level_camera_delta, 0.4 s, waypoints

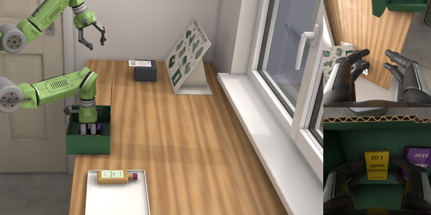R -216 935 1481, 5 100 1, -9 0 100, 65, tips 18 -39 147, 18 42 146, -18 39 147, -18 -38 146. L -234 661 1805, 40 92 7, -90 40 -17, 35, tips 18 25 146, 18 -25 147, -18 -26 146, -18 26 147. Base. Camera 954, 3 47 88, 100 -7 0

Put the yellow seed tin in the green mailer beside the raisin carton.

R500470500499500499498t500500500i500498500m500500500r500499500 L501499499500500501499t500500500i500500500m500500500r500501499 B500500500
